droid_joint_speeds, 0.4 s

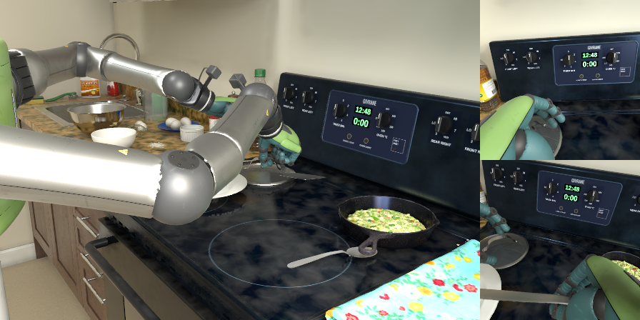R joints 75 0 -73 70 63 -55 53, 591 225 143, -21 45 -87, 91 42 0, 0, tips 14 38 124, 16 54 126, 6 44 73, -10 41 65, -22 39 59. L joints 100 79 -108 119 31 -56 119, 578 380 167, 52 -28 -80, -67 -72 -19, 60, tips 15 -9 124, 24 -84 125, 6 -84 126, -10 -40 66, -22 -39 60. Camera 398 -792 468, 12 95 -30, 99 -13 0

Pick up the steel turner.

[0.00, 0.00, 0.00, 0.00, 0.00, 0.00, 0.00, 1.00, 0.000, 0.000, 0.000, 0.000, 0.000, 0.000, 0.000, 0.000, 0.000, 0.000, 0.000, 0.000, 0.000, 0.000, 0.000, 0.07, -0.08, -0.18, 0.26, -0.29, -0.02, -0.13, 0.38, 0.000, 0.000, 0.000, 0.000, 0.000, 0.000, 0.000, 0.000, 0.000, 0.000, 0.000, 0.000, 0.000, 0.000, 0.000]
